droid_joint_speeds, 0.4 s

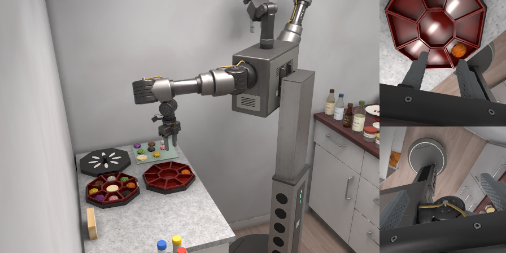R joints 8 144 55 128 -76 77 166, 230 -273 1538, 0 0 -100, 0 -100 0, 110. L joints 89 49 -112 125 -72 -13 -23, 395 319 1047, 0 0 -100, -12 -99 0, 45. Torso joints 939. Base. Camera -680 1642 1936, 53 -74 -42, -82 -57 -3

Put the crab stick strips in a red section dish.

[-0.01, 0.01, 0.02, 0.00, 0.02, 0.00, 0.03, 0.00, -0.01, 0.01, 0.00, -0.01, 0.01, 0.00, -0.02, 0.60, 0.000, 0.000, 0.000, -0.523]
